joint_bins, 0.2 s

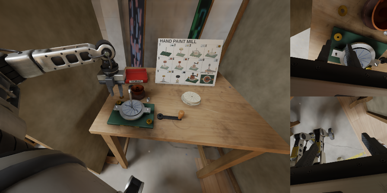R joints 17 131 -22 131 121 -66 20, 269 -380 155, 0 0 -100, 0 -100 0, 110. L joints 90 71 -88 112 -89 92 65, 394 323 92, 0 0 -100, 40 -92 0, 36. Torso joints 373. Base. Head 25 42. Camera 116 35 412, 67 31 -67, 42 -91 0

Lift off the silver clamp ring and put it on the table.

128 128 128 128 128 128 128 255 153 119 131 125 146 149 114 102 128 128 128 128 128 128
